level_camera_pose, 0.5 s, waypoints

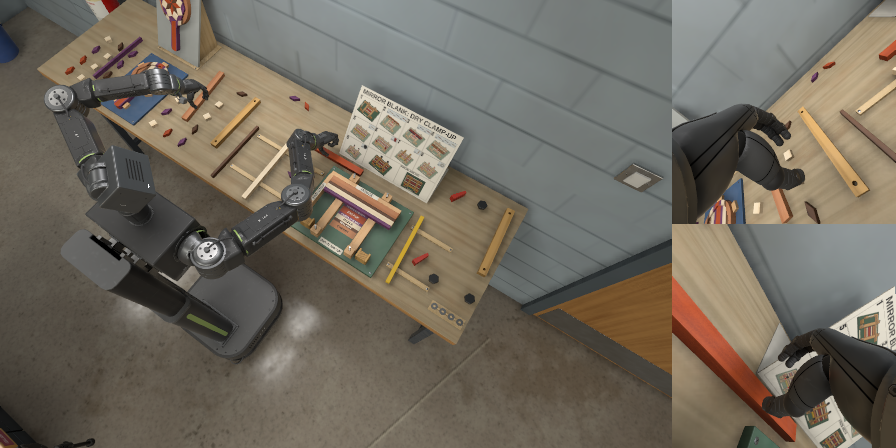R -26 1289 887, 40 91 -8, 56 -17 81, 47, tips 12 9 104, 20 69 105, 6 69 105, -9 33 55, -18 33 50. L -516 1125 985, 0 100 0, -56 0 -83, 40, tips 13 -13 104, 20 -66 105, 5 -65 105, -9 -34 55, -18 -33 50. Base. Camera 1355, 0 92 39, 100 0 0
R493822472540591492556483581047t500500500i500500500m500500500r500500500l500500500 L371781496500600500444500417040t500500500i500500500m500500500r500500500l500500500 B500500500

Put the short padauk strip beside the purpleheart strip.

R493828472540591492556483581040t500505500i500496500m500497500r500500499 Lr500500499
